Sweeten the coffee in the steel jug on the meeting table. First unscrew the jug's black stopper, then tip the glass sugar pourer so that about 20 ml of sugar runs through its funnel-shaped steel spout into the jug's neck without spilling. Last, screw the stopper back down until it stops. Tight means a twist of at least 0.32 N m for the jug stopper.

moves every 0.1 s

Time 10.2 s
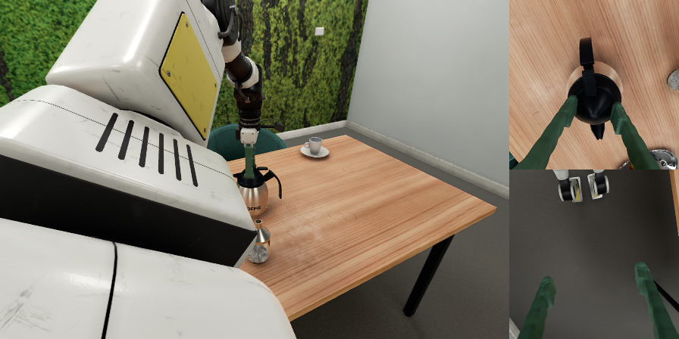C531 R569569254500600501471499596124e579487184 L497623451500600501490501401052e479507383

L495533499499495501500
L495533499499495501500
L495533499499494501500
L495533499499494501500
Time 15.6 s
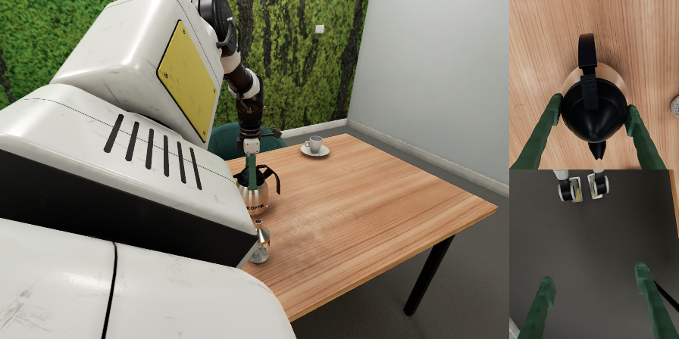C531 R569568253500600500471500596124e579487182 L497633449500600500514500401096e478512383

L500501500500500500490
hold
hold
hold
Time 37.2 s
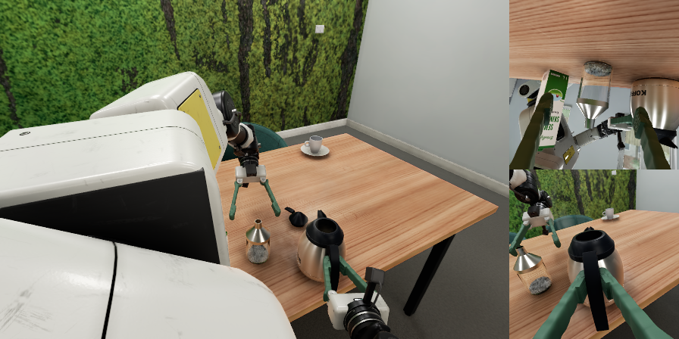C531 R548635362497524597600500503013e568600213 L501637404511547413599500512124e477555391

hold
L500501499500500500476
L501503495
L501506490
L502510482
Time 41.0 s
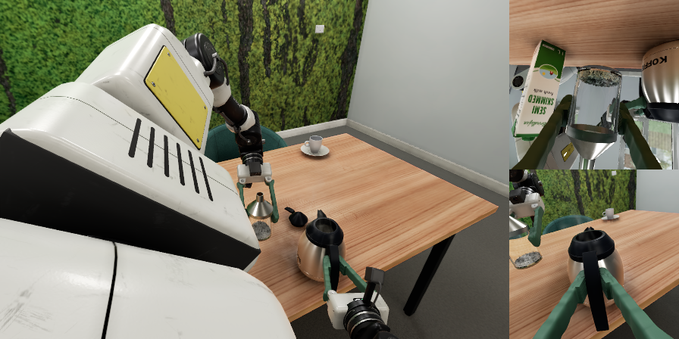C531 R547635362497524597600500504013e568600213 L505625385512547413599499513065e470529389

L511465501501496498500
L515473501501493496500
L516479502501492495500
L515485502502492495500
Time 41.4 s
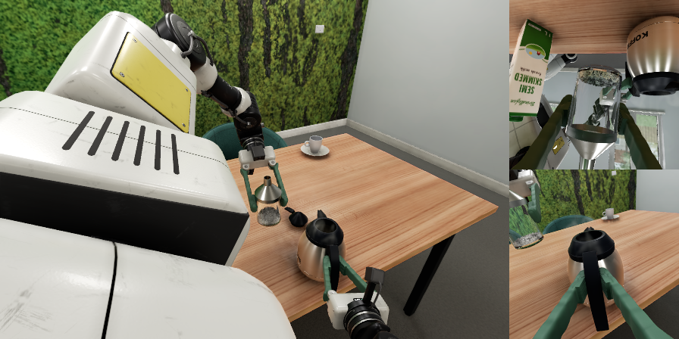C531 R548635362497524597600500504013e568600213 L511612386524549416597493523065e461522387

L515490502502492495500
L514492502502492496500
L514493502502492496500
L514493502502493496500
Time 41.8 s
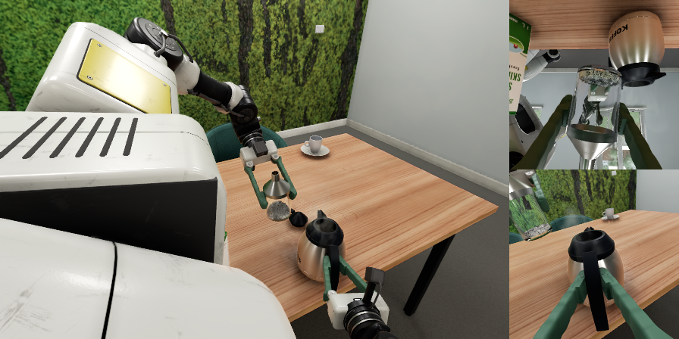C531 R547635362497524597600500504013e568600213 L517609387535550421593487533065e450523386

L512494502502494496500
L510494502502494497500e483513499
L509494502502495497500e483513500
L509494501501495497500e484510498
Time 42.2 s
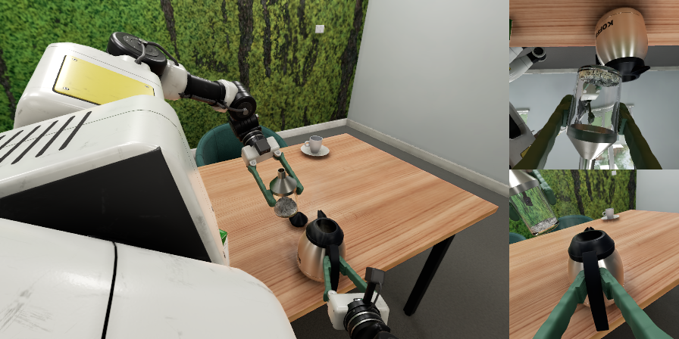C531 R548635362497524597600500504013e568600213 L522607388546550426589481542065e442529385

L509495501501495497500e483508497
L510495501502495497500
L510495502502495497500
L514493502503494495500
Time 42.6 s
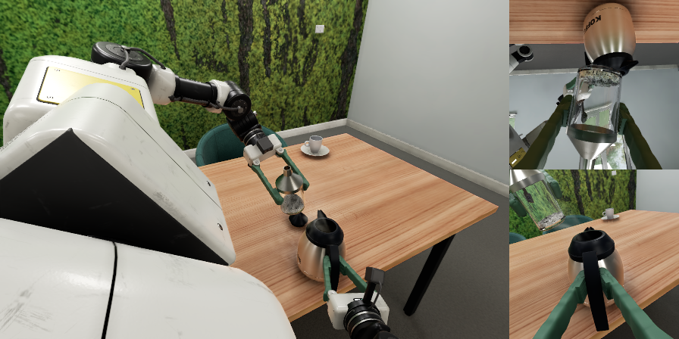C531 R547635362497524597600500504013e568600213 L526605388553549431584476548065e435532384

L518493503504493494500e482505494
L522492503505492493500e483501493
L526493503507494491500
L536494502510498487500
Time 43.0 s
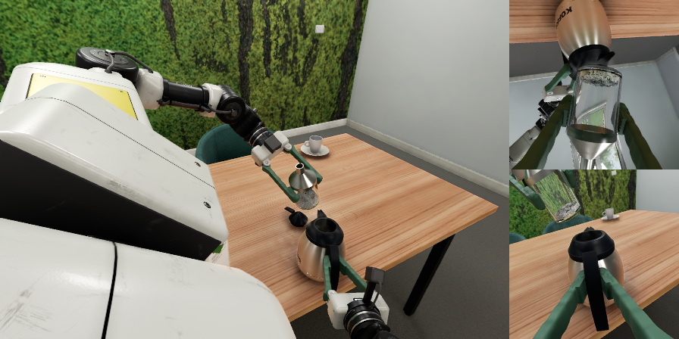C531 R548635362497524597600500503013e568600213 L537602390565548441576461552065e429534382

L546497501514504484500
L552500499518509483500
L552504498521512483500
L545507497522514482500
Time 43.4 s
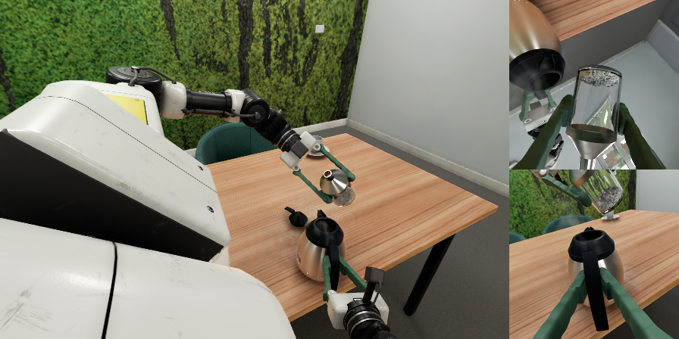C531 R547635362497524597600500503013e568600213 L558603389568547444569432526065e439542387

L535511497522515482500
L523514498523515481500
L514516497523515481500
L508516496523516480500
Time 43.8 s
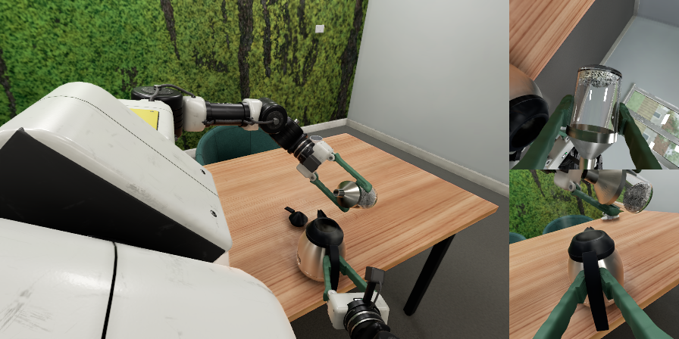C531 R547635362497524597600500504013e568600213 L567609388568547444548413486065e448552389

L505514495524516480500
L504510493524516480500
L503504490524516480500
L502501488524516480500
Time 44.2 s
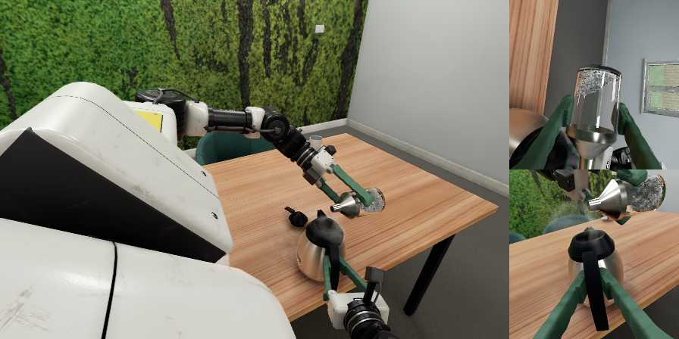C531 R547635362497524597600500504013e568600213 L569613384568547444513416447065e449554389

L500498488523515480500
L498496486522515479500
L496496486521515479500
L495496487519513480500
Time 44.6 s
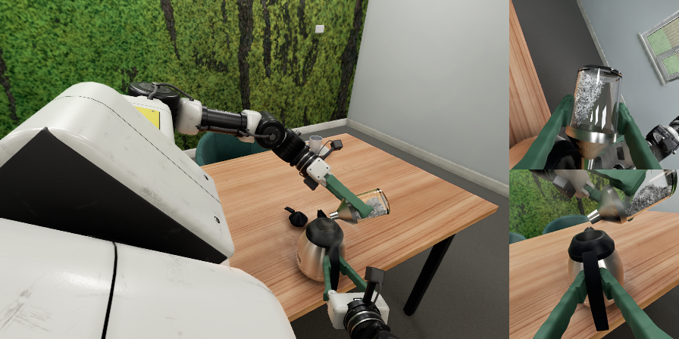C531 R547635362497524597600500504013e568600213 L568612378570544443476440424065e446550389

L495497489515511484500
L496498492510507489500
L498499495505504494500
L499499499502502497500
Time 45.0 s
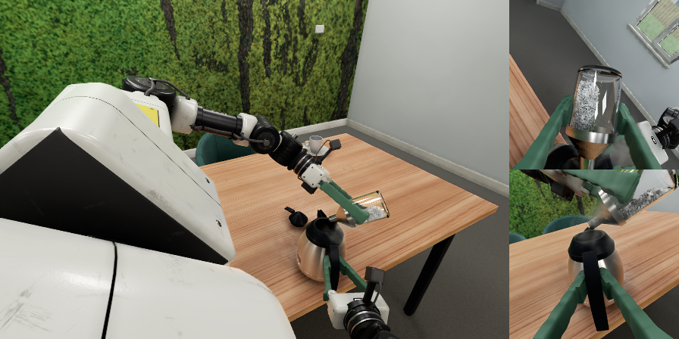C531 R547635362497524597600500504013e568600213 L567611375571542443461455420065e444548388

hold
hold
hold
hold
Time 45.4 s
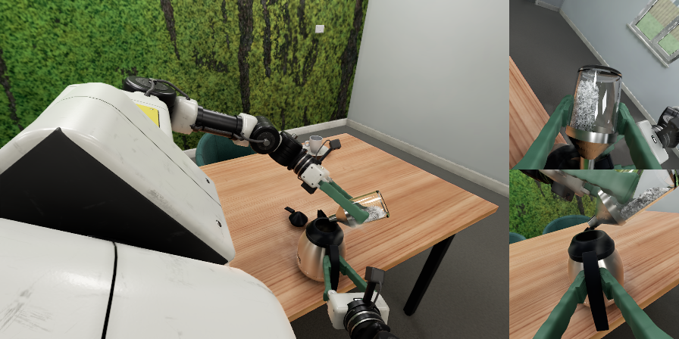C531 R547635362497524597600500504013e568600213 L567611375571541442461455420065e444548388

hold
hold
hold
L498497499499501495500
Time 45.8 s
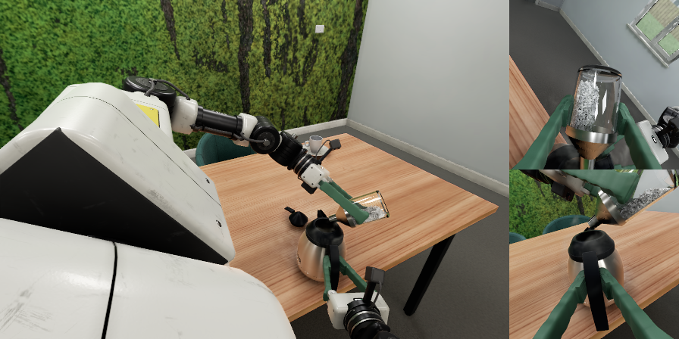C531 R547635362497524597600500504013e568600213 L567611375571541442461455420065e444548388

L496495499499502490500
L494493500498502485500
L492491500496502482500
L491491500496502481500
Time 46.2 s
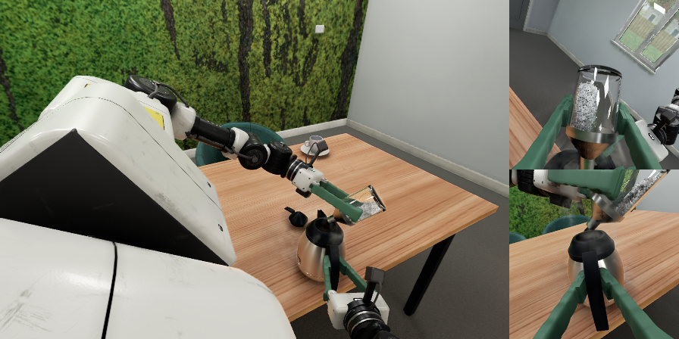C531 R547635362497524597600500504013e568600213 L564609375575525439450461422065e443548388

L491492500496502481500
L491493500496502482500
L493494500497501486500
L495496500498500490500
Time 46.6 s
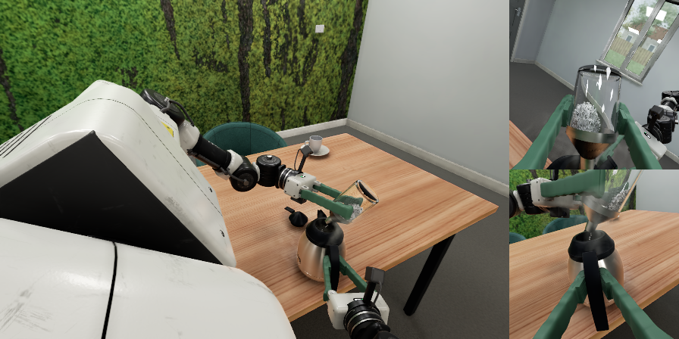C531 R547635361497524597600500504013e568600213 L560606376578502437440472425065e445555388

L498497500
hold
hold
hold
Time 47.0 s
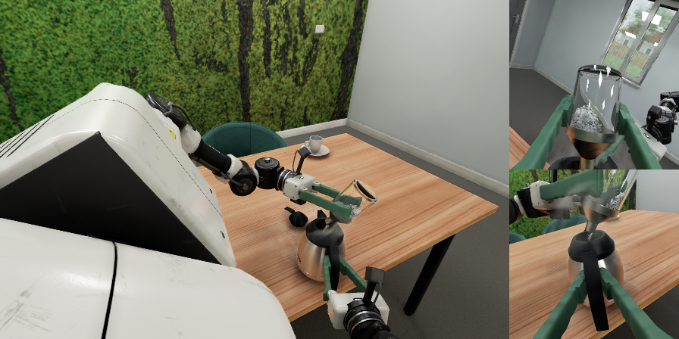C531 R547635362497524597600500504013e568600213 L560606376578499437439473425065e446557388

L500499500
hold
hold
hold
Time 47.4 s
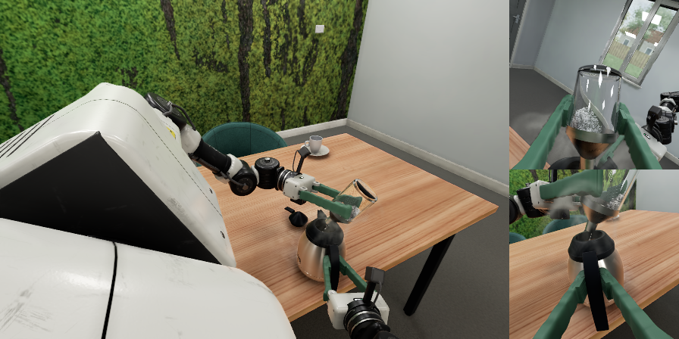C531 R547635362497524597600500504013e568600213 L560605376578500437439473425065e446557388

hold
hold
hold
hold
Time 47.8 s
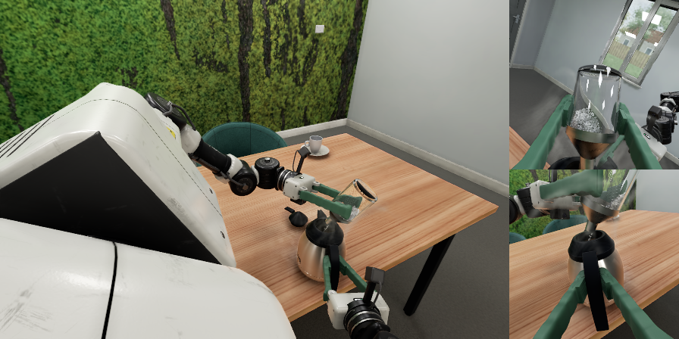C531 R547635362497524597600500504013e568600213 L560605376578500437439473425065e446557388

hold
hold
hold
hold
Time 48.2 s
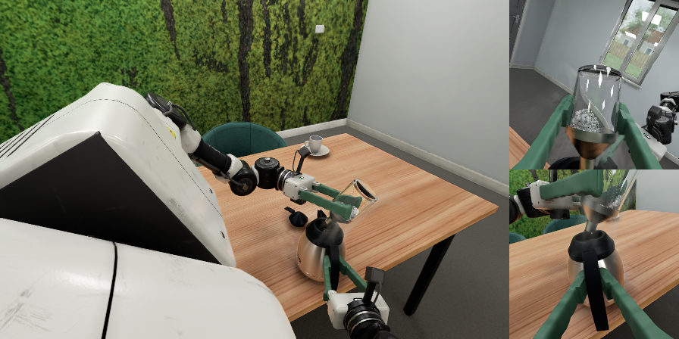C531 R547635362497524597600500504013e568600213 L560605376578500437439473425065e446557388

hold
hold
hold
hold
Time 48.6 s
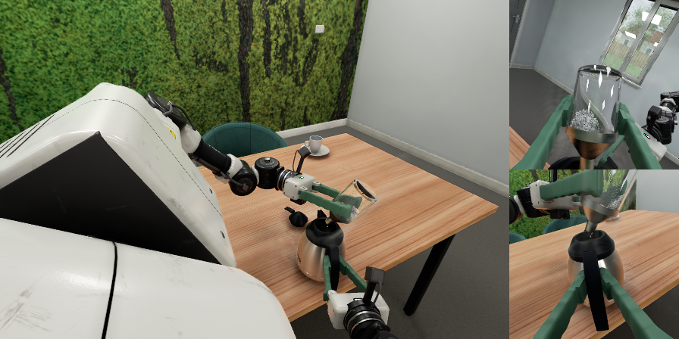C531 R547635362497524597600500504013e568600213 L560605376578500437439473425065e446557388

hold
hold
hold
hold
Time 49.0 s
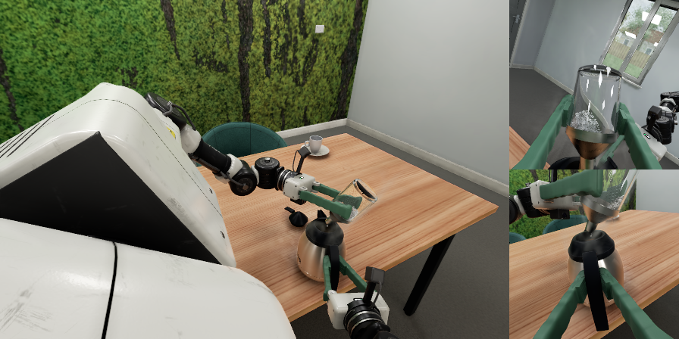C531 R547635362497524597600500504013e568600213 L560605376578500437439473425065e446557388

hold
hold
hold
hold
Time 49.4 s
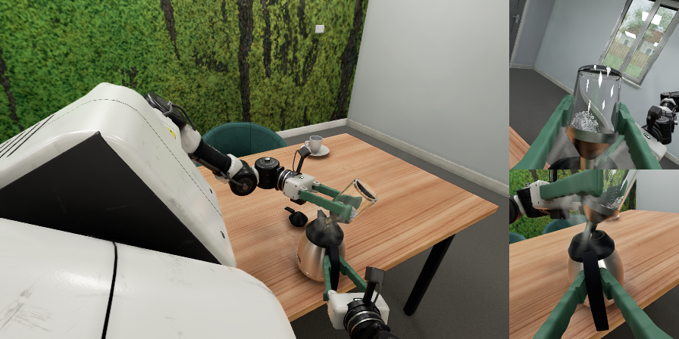C531 R547635362497524597600500504013e568600213 L560605376578500437439473425065e446557388

hold
hold
hold
hold
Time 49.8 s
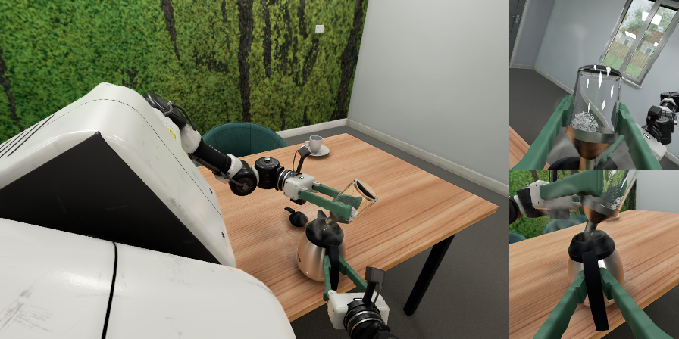C531 R547635362497524597600500504013e568600213 L560605376578500437439473425065e446557388

hold
hold
L503501499501500504500
L506503499502500509500
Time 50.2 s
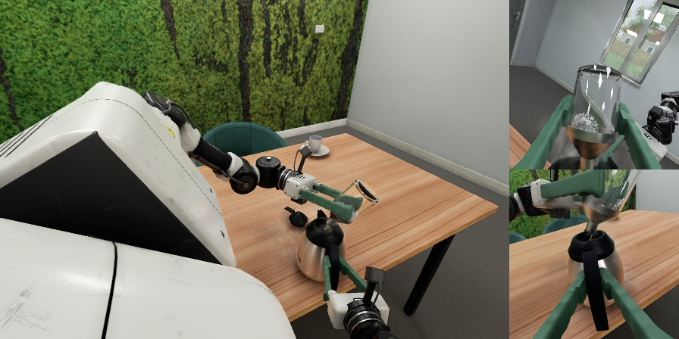C531 R547635362497524597600500503013e568600213 L561606375578503437440471425065e446557388

L508504499503500515500
L509505499504499518500
L509507499504498521500
Re500500501 L508508500504497522500e500482500
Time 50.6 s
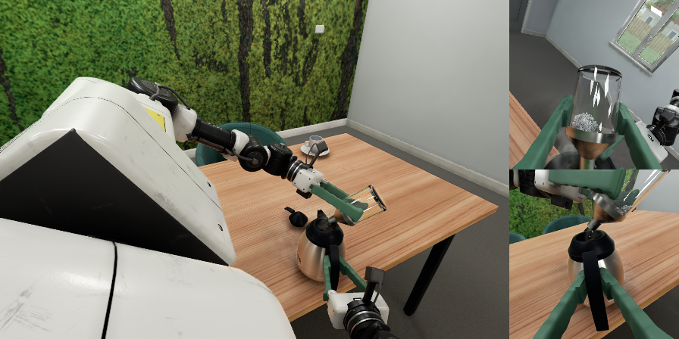C531 R547635362497524597600500504013e568600213 L565609375575526439451460423065e444549388

L506508501504497518500e503487500
L505508500504498516500
L503503500502499509500
hold
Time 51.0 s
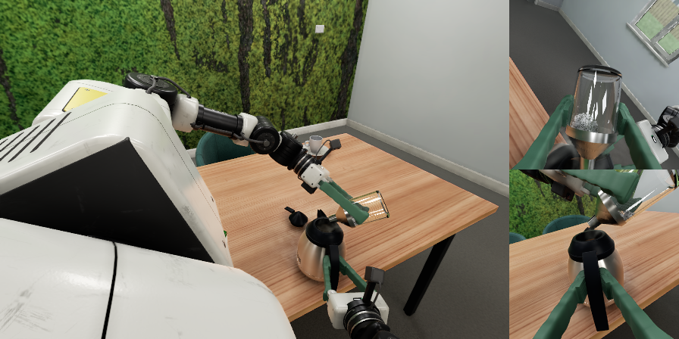C531 R547635362497524597600500503013e568600213 L567611375570542442461455420065e444546388

hold
hold
hold
hold
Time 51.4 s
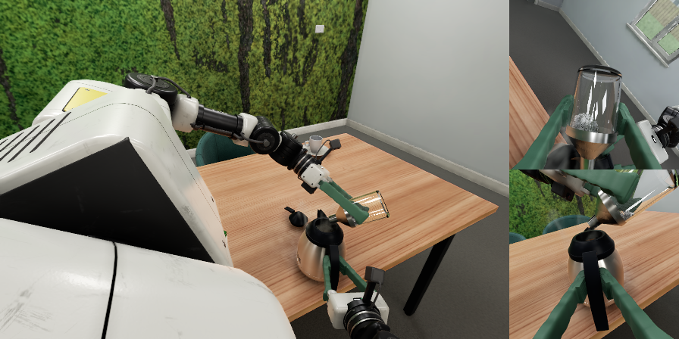C531 R547635362497524597600500503013e568600213 L567611375570541442461455420065e445546388

hold
hold
hold
hold
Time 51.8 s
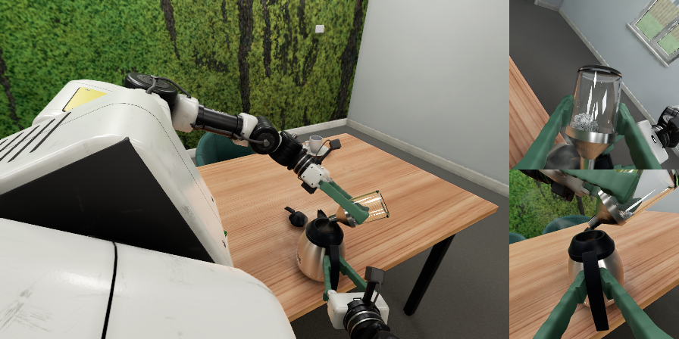C531 R547635362497524597600500503013e568600213 L567611375570541442460455420065e445546388

L501500501498498503500
L502500504495496506500
L503500508491493510500
L504501510486491514500
